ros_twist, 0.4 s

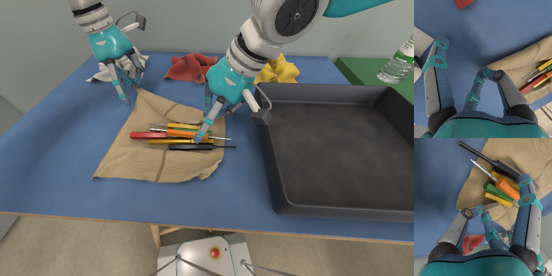R 406 -56 39, 17 36 -92, 42 82 40, 0, tips 0 -6 125, 76 0 122, 0 3 127, -78 0 121. L 539 119 44, -3 -20 -98, -11 -97 20, 0, tips 0 5 125, 75 0 122, 0 -3 127, -76 0 122. Base. Head -9 52. Camera 151 -11 278, 61 -9 -79, -15 -99 0

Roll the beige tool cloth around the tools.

right_twist: {linear: {x: 0.008, y: -0.003, z: 0.017}, angular: {x: 0.00, y: 0.00, z: 0.00}}
right_gripper: {position: 0.000}
right_thumb: {thumb_x: 0.000, thumb_y: 0.000, thumb_z: 0.000}
right_index: {index_x: 0.000, index_y: 0.000, index_z: 0.000}
right_middle: {middle_x: 0.000, middle_y: 0.000, middle_z: 0.000}
right_ring: {ring_x: 0.002, ring_y: 0.000, ring_z: 0.001}
left_twist: {linear: {x: 0.000, y: 0.000, z: 0.000}, angular: {x: 0.00, y: 0.00, z: 0.00}}
left_gripper: {position: 0.000}
left_thumb: {thumb_x: 0.000, thumb_y: 0.000, thumb_z: 0.000}
left_index: {index_x: 0.000, index_y: 0.000, index_z: 0.000}
left_middle: {middle_x: 0.000, middle_y: 0.000, middle_z: 0.000}
left_ring: {ring_x: 0.000, ring_y: 0.000, ring_z: 0.000}
cmd_vel: {linear: {x: 0.000, y: 0.000}, angular: {z: 0.000}}
head: {pan: 0.00, tilt: 0.00}
